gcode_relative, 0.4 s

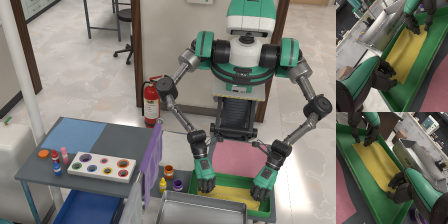R 640 -99 19, 1 2 -100, 87 50 2, 13, tips 15 33 124, 21 60 125, 4 61 125, -13 60 121, -28 60 109. L 641 104 19, 2 -2 -100, -87 50 -2, 11, tips 15 -33 125, 21 -58 125, 4 -59 125, -12 -59 122, -28 -60 110. Base. Camera 1622 -86 1115, -79 -15 -59, -19 98 1

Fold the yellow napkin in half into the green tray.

T1 G91 G1 X5.8 Y3.4 Z0.0 A0.0 B0.0 C0.0 S0.0
T1 M100 (thumb) 0.3 4.3 0.1
T1 M100 (index) 0.0 -6.4 0.1
T1 M100 (middle) 0.0 -5.1 0.0
T1 M100 (ring) 0.0 -6.1 0.1
T1 M100 (little) 0.5 -7.7 0.1
T2 G91 G1 X5.5 Y-2.9 Z0.1 A0.0 B0.0 C0.0 S0.0
T2 M100 (thumb) -0.1 -6.0 0.2
T2 M100 (index) 0.0 6.5 0.1
T2 M100 (middle) 0.0 6.1 0.1
T2 M100 (ring) -0.1 7.6 0.2
T2 M100 (little) 0.5 7.6 0.1
